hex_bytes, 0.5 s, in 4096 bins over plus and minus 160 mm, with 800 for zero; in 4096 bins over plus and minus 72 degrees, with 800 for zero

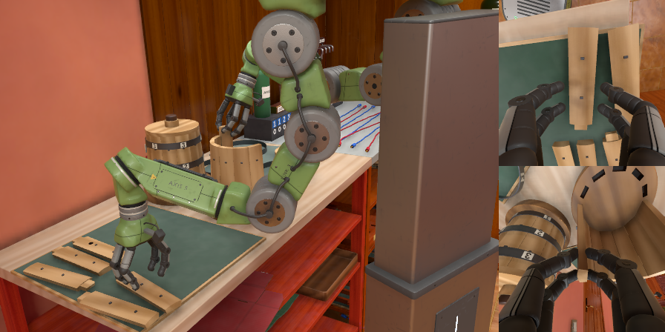R -91 408 1473, -42 87 -25, 56 3 -83, 6, tips 19 -10 146, 18 12 146, -18 12 146, -18 -11 145. L -266 588 944, 1 100 0, -68 1 -73, 52, tips 18 34 146, 18 -34 147, -18 -33 146, -18 33 146. Base. Camera 643, -2 34 94, 100 5 0

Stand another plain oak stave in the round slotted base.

8978089347F580B7FBFFF8008008008008008008008008008008008007FA80A97180080080095C800800800800800800800800800800800800800800800
